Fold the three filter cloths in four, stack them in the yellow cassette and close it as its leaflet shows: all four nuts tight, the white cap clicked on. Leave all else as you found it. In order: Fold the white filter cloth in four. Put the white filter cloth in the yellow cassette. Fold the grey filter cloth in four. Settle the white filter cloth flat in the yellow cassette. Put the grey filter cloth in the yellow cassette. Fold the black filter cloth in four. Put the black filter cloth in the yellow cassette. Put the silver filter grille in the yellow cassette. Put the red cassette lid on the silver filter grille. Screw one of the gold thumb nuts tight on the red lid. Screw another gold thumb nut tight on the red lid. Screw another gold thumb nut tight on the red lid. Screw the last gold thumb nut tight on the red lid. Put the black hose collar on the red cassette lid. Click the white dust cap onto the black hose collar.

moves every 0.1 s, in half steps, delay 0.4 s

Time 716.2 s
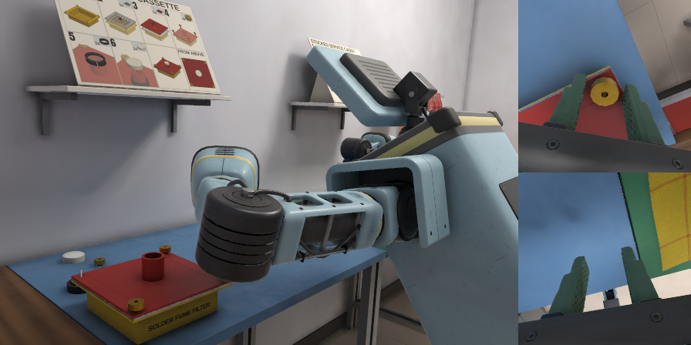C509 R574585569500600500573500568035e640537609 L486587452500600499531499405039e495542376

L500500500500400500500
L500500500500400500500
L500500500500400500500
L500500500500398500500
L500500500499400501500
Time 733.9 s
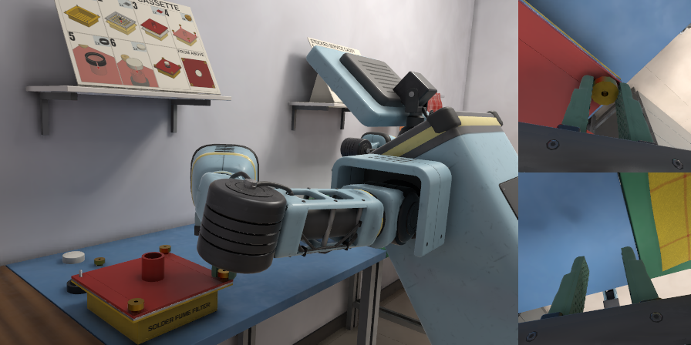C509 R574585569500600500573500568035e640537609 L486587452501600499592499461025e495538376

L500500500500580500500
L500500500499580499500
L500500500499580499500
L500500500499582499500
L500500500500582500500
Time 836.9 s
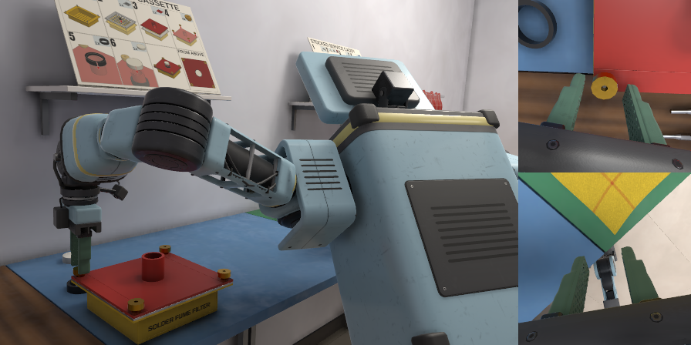C509 R600585567500600500597500526035e676537572 L416585449499600499574500432041e471510398

L500498500500400500500
L500500500500400500500
L500500500502400501500
L500500500502400501500
L500500500500398500500
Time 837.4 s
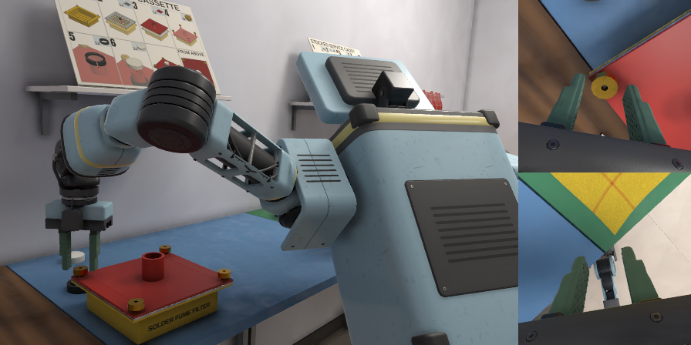C509 R600585567500600500597500526035e676537572 L416585449501600498598500519041e471503403

L500500500500418500500
L500500500500456500500
L500500500
hold
hold
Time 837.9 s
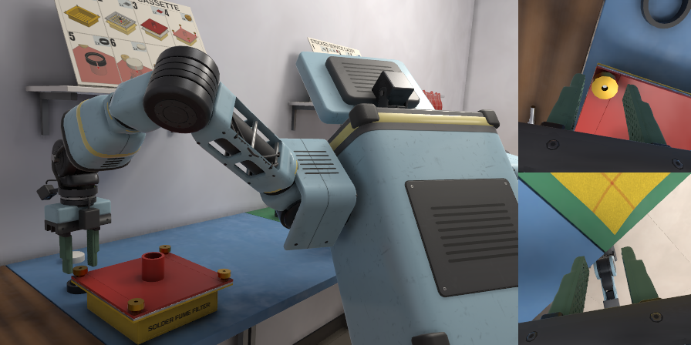C509 R600585567500600500597500526035e676537572 L416585449502600499544500590041e472496409

hold
L502500501500500500496
hold
L500500500500500500496
hold
L500500500500502500496
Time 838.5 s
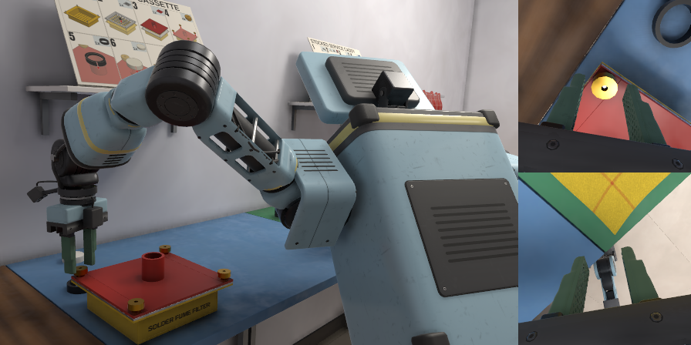C509 R599585567500600500597500526035e676537572 L416585449502600499534500594041e472495409

L500500500
L500500500500500500496
hold
L500500500500500500496
hold
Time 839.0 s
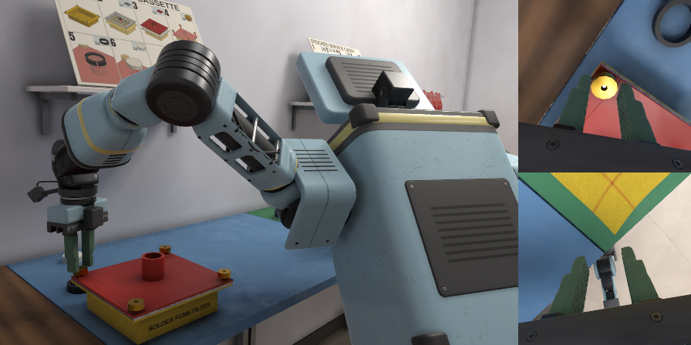C509 R599585567500600500597500526035e676537572 L416585449502600499534500594029e472495409

L500500500500500500496
hold
hold
hold
hold
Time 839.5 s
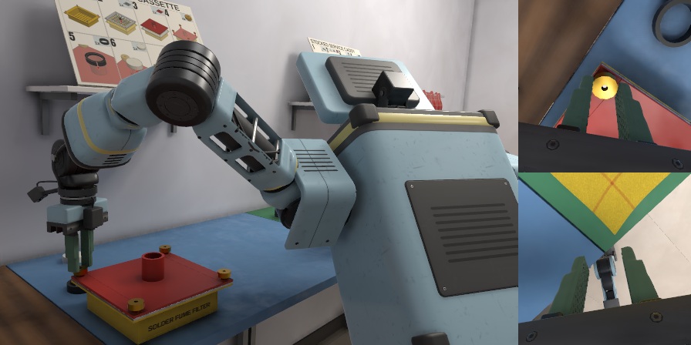C509 R599585567500600500597500526035e676537572 L416585449502600499534500594025e472495409

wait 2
L500500500500514500500
L500500500500546500500
L500500500500572500500
L500500500500580500500
L500500500500580500500
L500500500500580500500
L500500500500580500500
L500500500500580500500
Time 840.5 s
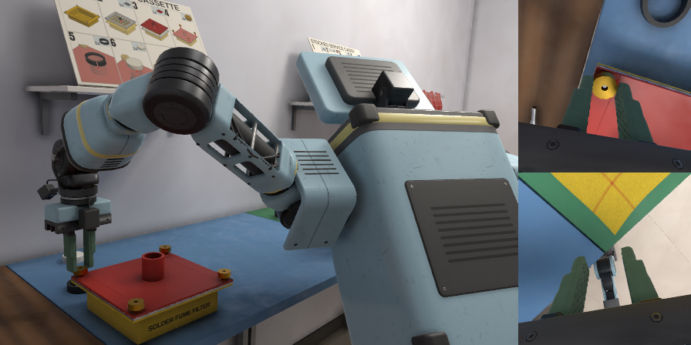C509 R599585567500600500597500526035e676537572 L416585449501600499572500570025e471500405

L500500500500580500500
L500502500498580499500
L500502500498580499500
L500502500500580500500
L500500500501580498500
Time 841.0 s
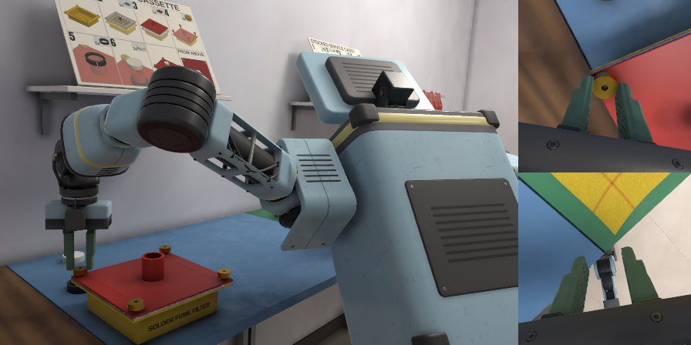C509 R599585567500600500597500526035e676537572 L416585449500600499600500503025e471506400

L500500500501580498500
L500500500500582500500
L502500501500580500500
L502500501500582500500
L502500501500582500506
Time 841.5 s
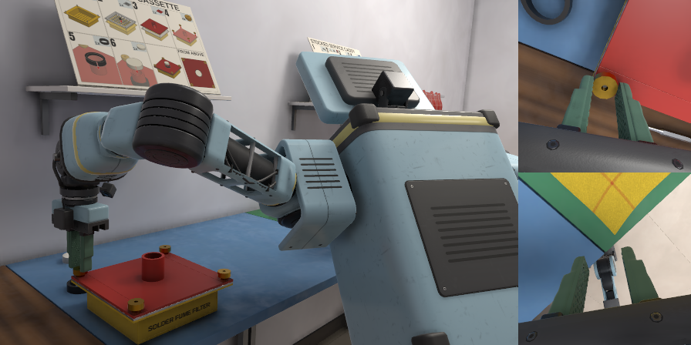C509 R599585567500600500597500526035e676537572 L416585449500600499575500434025e470512397

L498500499500580500500
L498500499500580500506
L500500500500580500506
L502500501500566500500
L502500501500534500506
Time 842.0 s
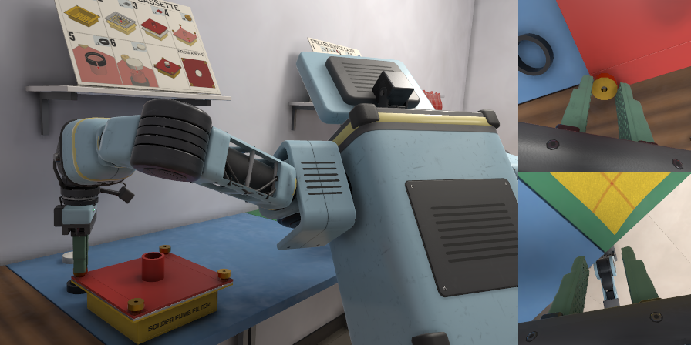C509 R600585567500600500597500526035e676537572 L416585449499600500510500401025e470517394

hold
hold
L499500502500500500500
hold
hold
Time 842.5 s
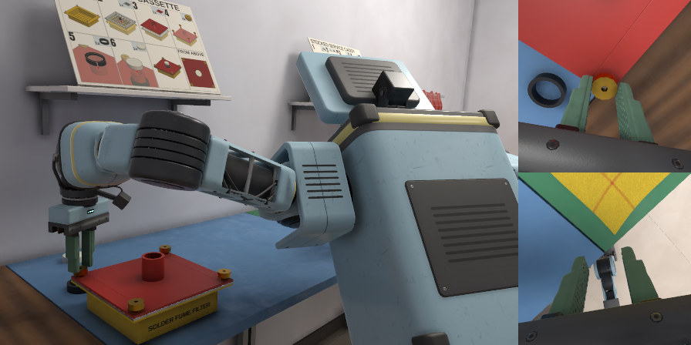C509 R599585567500600500597500526035e676537572 L416585449499600500466500406026e470519393

L500500500500500500515e501490503
hold
L500500500
hold
hold
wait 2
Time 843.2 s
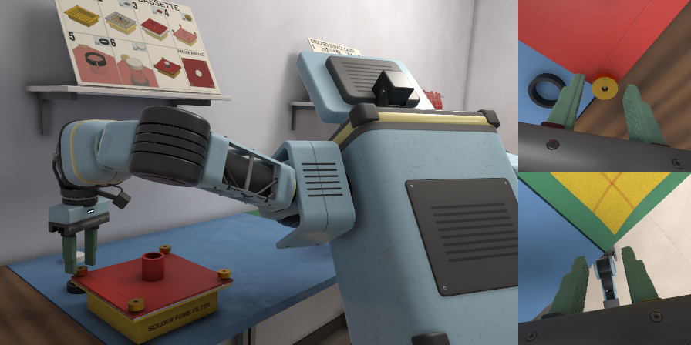C509 R600585567500600500597500526035e676537572 L416585449499600500466500406041e470518394

L500502500500498500500
hold
L500502500500498500500
L500502500500496500500
L500504500500494500500
L500504500500494500500
L500504500501494498500
L500504500501494498500
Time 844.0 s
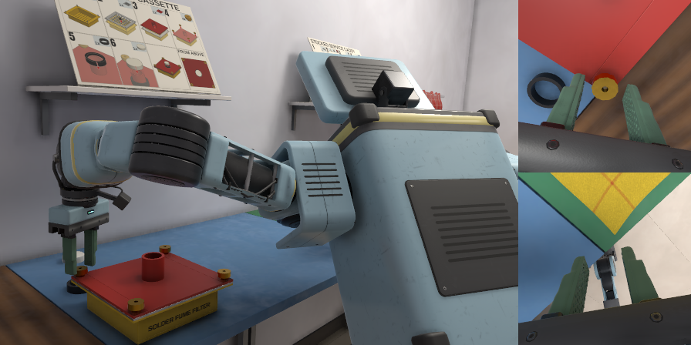C509 R599585567500600500597500526035e676537572 L416585449499600500468500405041e470518394

L500504500500494500500
L500504500500494500500
L500504500500494500500
L500504500500496500500
L500504500500496500500
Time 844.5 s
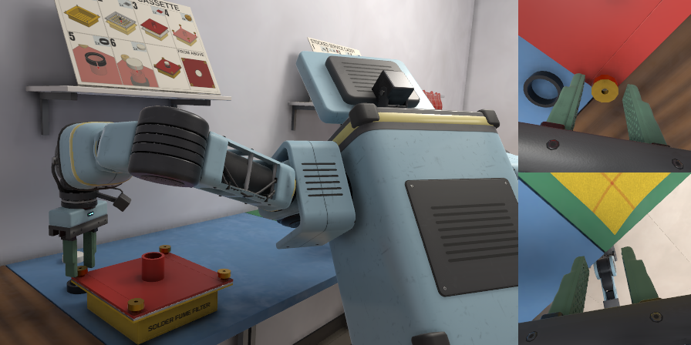C509 R599585567500600500597500526035e676537572 L416586449500600500473500404041e469518394

hold
L500502500500498500500
L500502500500498500500
hold
hold
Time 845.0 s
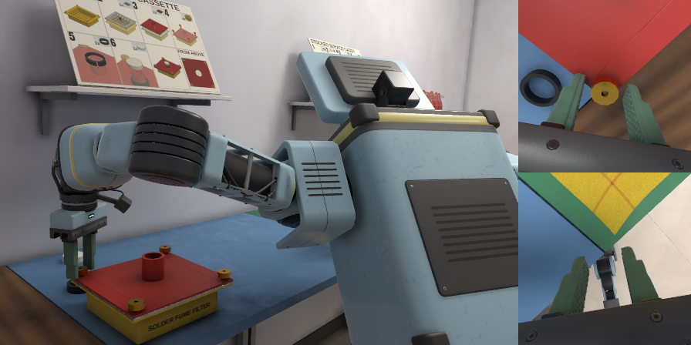C509 R599585567500600500597500526035e676537572 L416587449500600500477500403041e469518394

L500500500500500500496
hold
L500500500500500500496
hold
L500500500500500500496
hold
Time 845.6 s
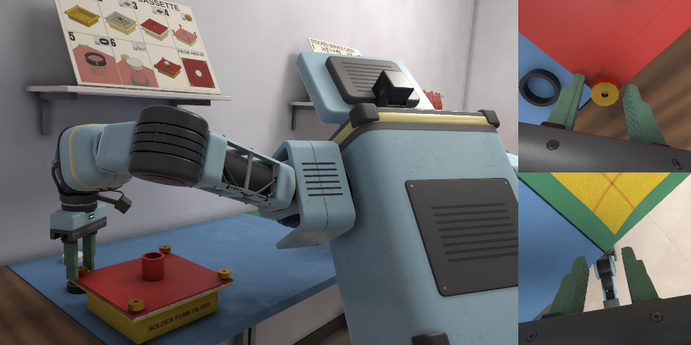C509 R599585567500600500597500526035e676537572 L416587449500600500478500402037e469518394

L500500500500500500496
hold
L500500500500500500496
hold
hold
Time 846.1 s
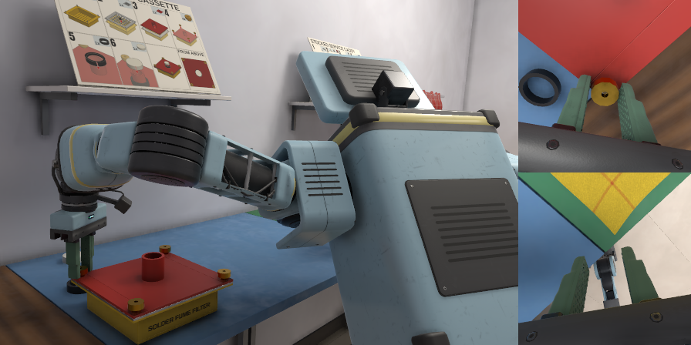C509 R599585567500600500597500526035e676537572 L416587449500600500478500402027e469518394

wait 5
L500500500500500500515
hold
hold
hold
hold
L500500500500482500500
L500500500500442500500
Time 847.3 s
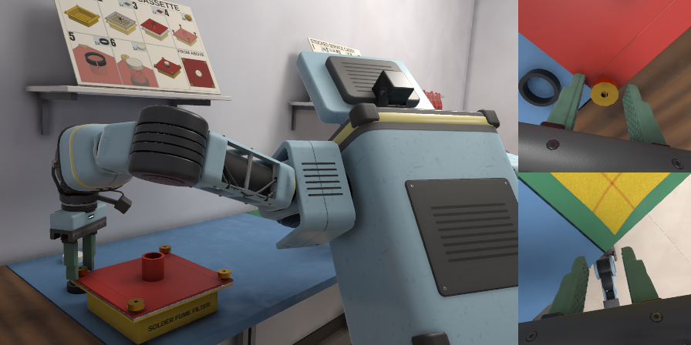C509 R599585567500600500597500526035e676537572 L416587449500600500478500402041e469518394

L500500500500412500500
L500500500500400500500
L500498500502398501500
L500498500502398501500
L500500500500400500500
L500500500500400500500
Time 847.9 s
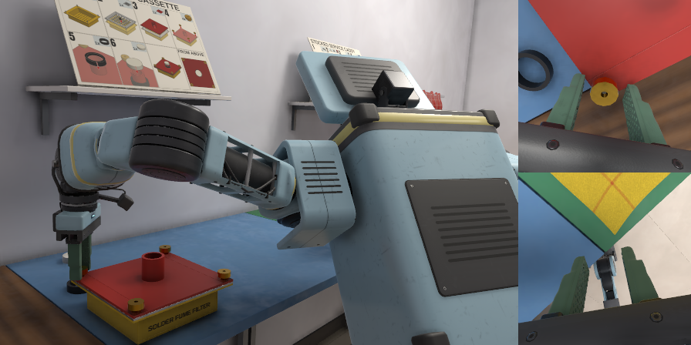C509 R599585567500600500597500526035e676537572 L416587449500600500524500403041e470514396

L500500500500400500500
L500498500502398501500
L499498502502398501500
L499500502500400500500
L500500500500400500500
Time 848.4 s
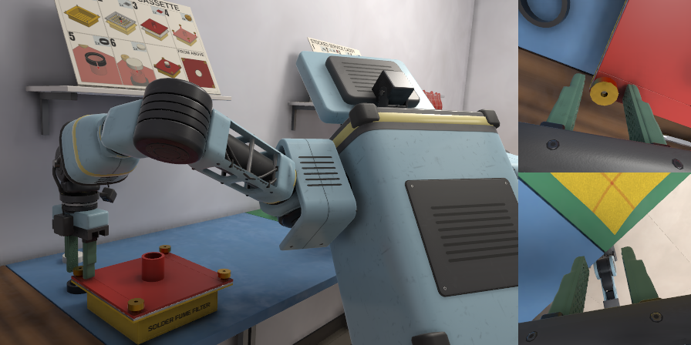C509 R599585567500600500597500526035e676537572 L416587449500600500592500462041e470507400

L500500500502398501500
L500500500502400501500
L500500500502400501500
L498498499500400500500
L500500500501426498500
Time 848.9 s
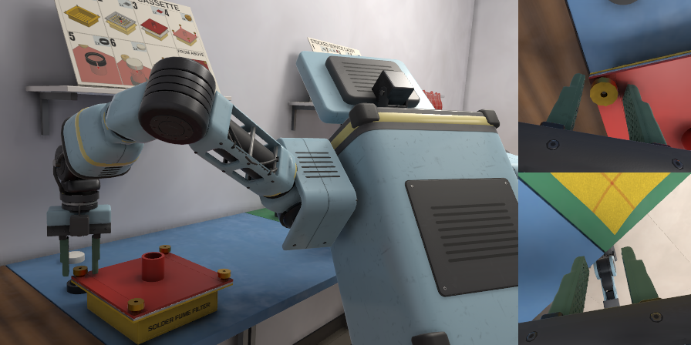C509 R599585567500600500597500526035e676537572 L416587449500600499585501552041e471500405

L500500500500466500500
hold
L500500500500500500500
hold
hold
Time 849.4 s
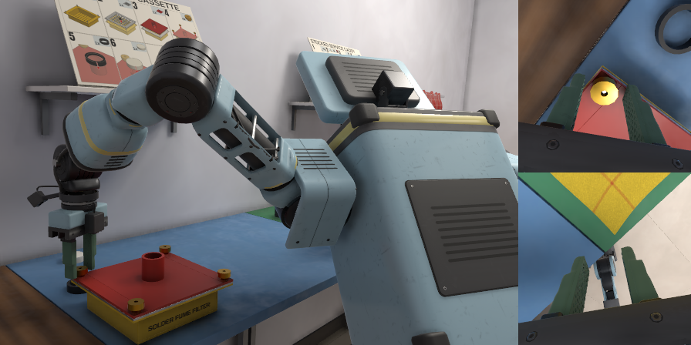C509 R600585567500600500597500526035e676537572 L416587449501600500523500597041e471494411

L500500500500500500496
hold
L500500500500500500496
hold
L500500500500500500496
hold
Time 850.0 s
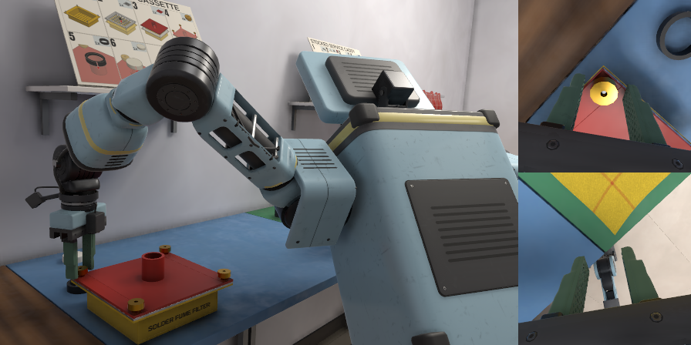C509 R599585567500600500597500526035e676537572 L416587449500600500521500598037e471494411

L500500500500500500496
hold
L502500501502500501496
hold
hold
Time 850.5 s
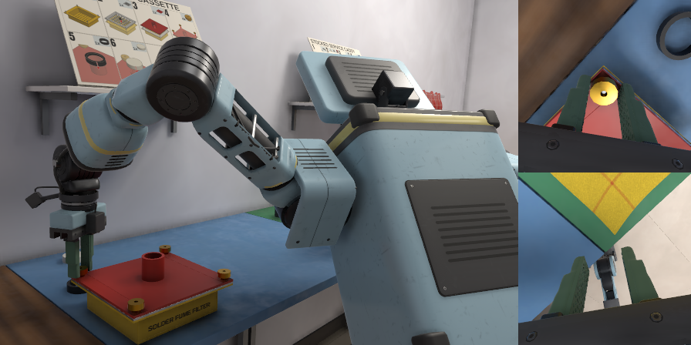C509 R599585567500600500597500526035e676537572 L416587449500600499521500598027e471494411

hold
L500500500
hold
L500500500500500500506
hold
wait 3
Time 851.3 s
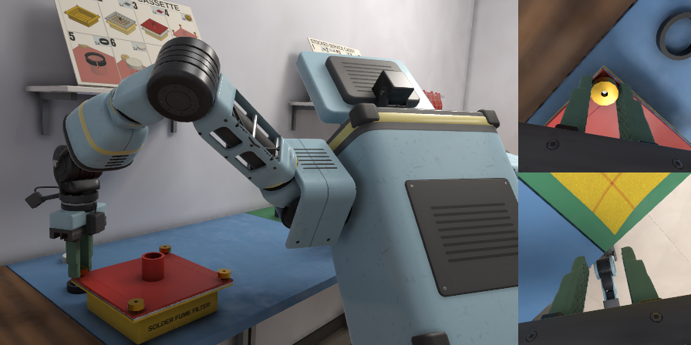C509 R599585567500600500597500526035e676537572 L416587449500600500521500598026e471494411

L500500500498504499500
L500500500498514499500
L500500500500526500500
L500500500500532500500
L500500500500532500500
L500500500500532500500
L500500500500532500500
L500500500500532500500
L500500500500532500500
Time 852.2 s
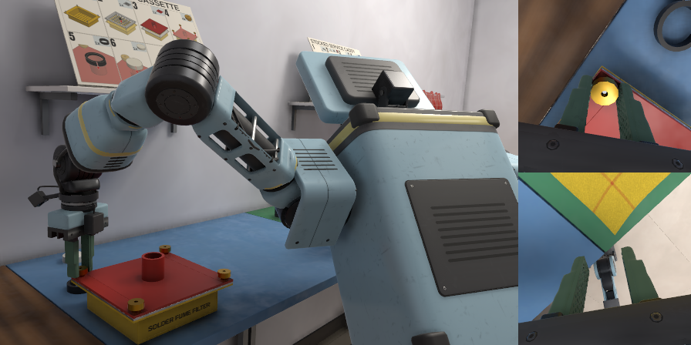C509 R600585567500600500597500526035e676537572 L416587449500600500539500592027e471496409

L500500500498530499506
L500500500498530499506
L500500500500532500500
L500500500500532500500
L500500500500532500500
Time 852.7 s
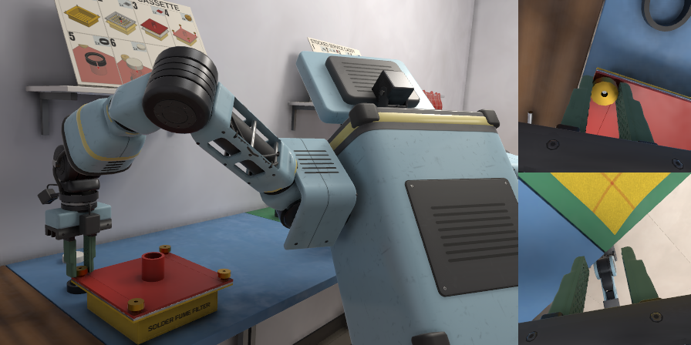C509 R599585567500600500597500526035e676537572 L416587449500600500564500577025e471499406

L500500500500528500500
L500502500500520500500
L500502500500514500500
L500502500500512500500
L500500500500512500500
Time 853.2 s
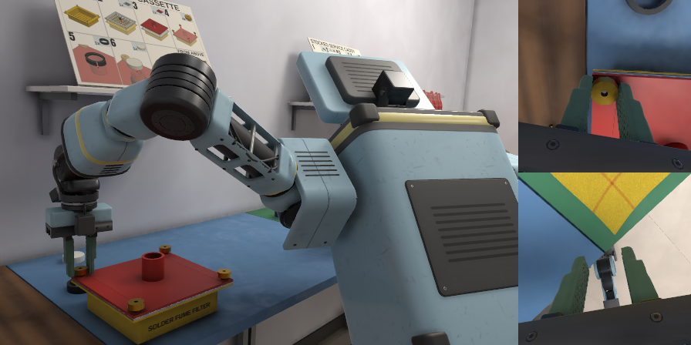C509 R599585567500600500597500526035e676537572 L416587449500600500583500556026e471501404

L500500500500520500500
L500500500500528500500
L500500500500530500506
L500500500500518500500
hold
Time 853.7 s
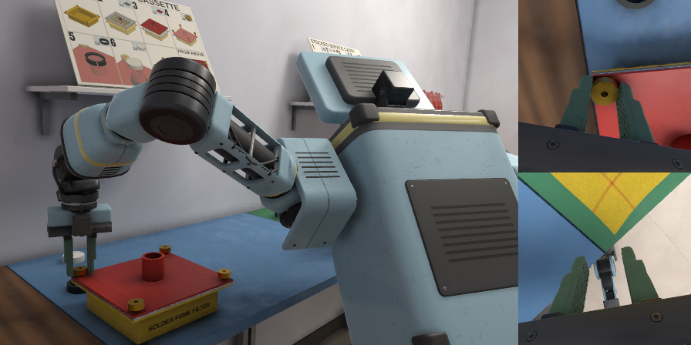C509 R599585567500600500597500526035e676537572 L416587449500600500589500545026e471503403

hold
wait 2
L500500500500508500500
L500500500498538499500
L500500500498566499500
L500500500500580500500
